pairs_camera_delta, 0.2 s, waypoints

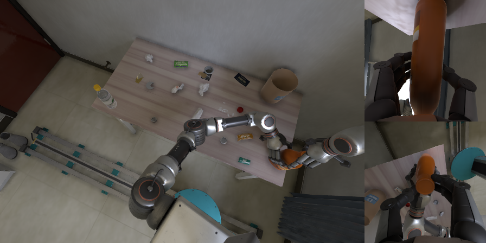R 511 138 750, 1 34 94, -57 78 -27, 29, tips 0 -24 144, 23 20 146, 0 23 146, -23 78 145. L 513 184 879, 54 81 22, 79 -58 20, 53, tips 0 38 144, 23 -32 146, 0 -33 146, -23 -32 147. Base. Camera 1005, -1 -34 -94

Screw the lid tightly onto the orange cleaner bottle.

R: position x=+2 y=-1 z=+2 rotation rx=+0.1 ry=+6.8 rz=+18.8 grip=-15 thumb thumb_x=+0 thumb_y=+30 thumb_z=-14 index index_x=+0 index_y=-21 index_z=-8 middle middle_x=+0 middle_y=-26 middle_z=-10 ring ring_x=+0 ring_y=+0 ring_z=+0 | L: position x=+1 y=+1 z=+0 rotation rx=-0.2 ry=-0.1 rz=+0.0 grip=-15 thumb thumb_x=+0 thumb_y=-33 thumb_z=-10 index index_x=+0 index_y=+18 index_z=-4 middle middle_x=+0 middle_y=+19 middle_z=-4 ring ring_x=+0 ring_y=+19 ring_z=-4 | base forward=+0 left=+0 turn_left=+0.0
